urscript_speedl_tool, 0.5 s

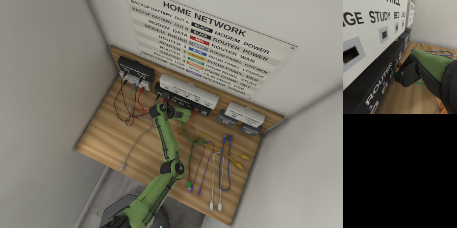R 78 1193 412, 24 87 44, 92 -6 -40, 1, tips 17 36 123, 16 59 125, 7 45 62, -11 44 55. Base. Camera 2063, -1 95 31, 100 1 0

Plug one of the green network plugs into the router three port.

speedl(in_tool([0.011, -0.004, 0.011, 0.03, -0.01, 0.01]), a=5)
rq_move(255)
set_thumb([0.000, 0.000, 0.000])
set_index([0.000, -0.003, -0.001])
set_middle([0.000, 0.000, 0.000])
set_ring([0.000, 0.000, 0.000])
set_base([0.000, 0.000, 0.000])
